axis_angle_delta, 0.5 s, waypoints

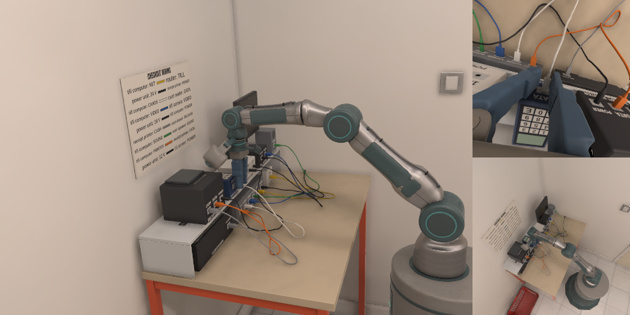R 706 32 993, 0 4 -100, -11 99 4, 19. Base. Camera -30 1352 1594, 46 -83 -31, -88 -46 -8

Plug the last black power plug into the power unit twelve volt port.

position: -3.3 -0.4 3.4
base: 0.0 0.0 0.0
